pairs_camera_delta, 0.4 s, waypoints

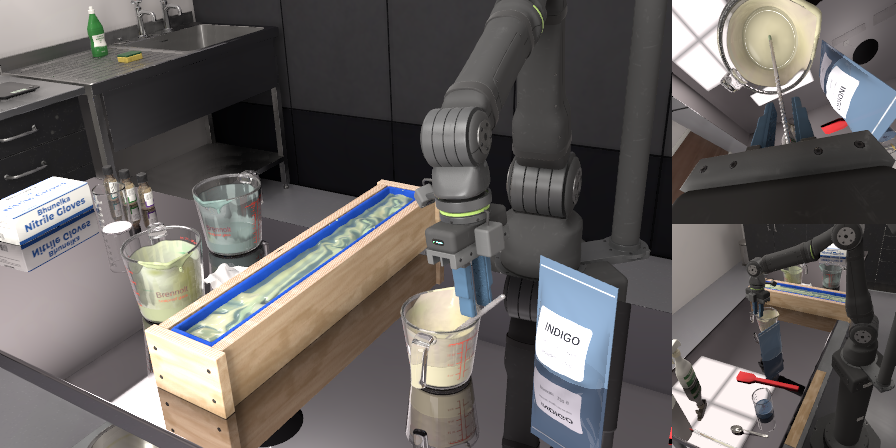R 185 102 956, 17 93 32, 73 -34 59, 24. Camera 656, -7 -90 -43

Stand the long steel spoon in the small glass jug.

position x=+7 y=+11 z=-3 rotation rx=+4.2 ry=-2.1 rz=+3.8
